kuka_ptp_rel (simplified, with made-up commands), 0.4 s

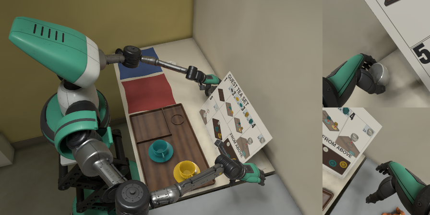R joints 112 71 -118 89 82 -43 24, 580 -412 170, 1 1 -100, 100 0 1, 90, tips 15 -6 124, 21 99 126, 4 99 125, -13 99 122, -28 100 105. L joints 71 27 -82 55 37 -36 51, 721 189 38, 20 0 -98, -98 0 -20, 71, tips 15 -3 124, 21 -89 126, 4 -90 126, -13 -86 122, -27 -87 109. Torso joints 283. Base. Camera 193 -795 1142, 13 65 -75, 96 -26 -5

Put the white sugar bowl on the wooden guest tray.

R: PTP_REL {A1 0.06, A2 0.11, A3 0.00, A4 0.16, A5 -0.10, A6 -0.05, A7 0.08}
R: GRIP(90.4)
L: PTP_REL {A1 0.28, A2 1.97, A3 0.13, A4 3.44, A5 0.34, A6 -0.94, A7 -0.39}
L: GRIP(55.4)
L: SET_thumb({thumb_x 1.1, thumb_y -13.8, thumb_z -0.2})
L: SET_index({index_x 0.1, index_y 1.2, index_z 0.0})
L: SET_middle({middle_x -0.4, middle_y 4.5, middle_z -0.9})
L: SET_little({little_x 0.1, little_y -1.8, little_z 0.3})
